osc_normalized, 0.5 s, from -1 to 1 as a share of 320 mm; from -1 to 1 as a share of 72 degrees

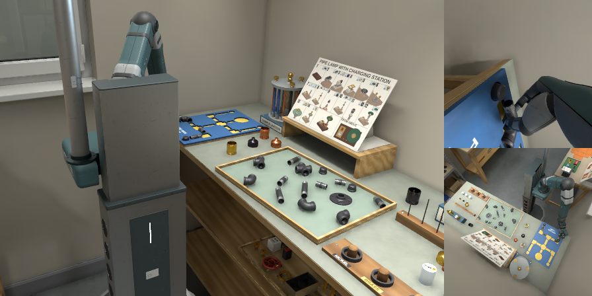R 510 -384 41, 1 -64 -77, 100 3 -1, 7, tips 15 30 124, 16 60 126, 7 44 63. Base. Camera -1248 366 743, 79 -46 -41, -49 -87 3

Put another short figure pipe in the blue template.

[-0.001, 0.011, -0.019, 0.000, 0.000, 0.000, 1.00, 0.000, 0.000, 0.000, 0.000, 0.000, 0.000, 0.000, 0.000, 0.000, 0.000, 0.000, 0.000]
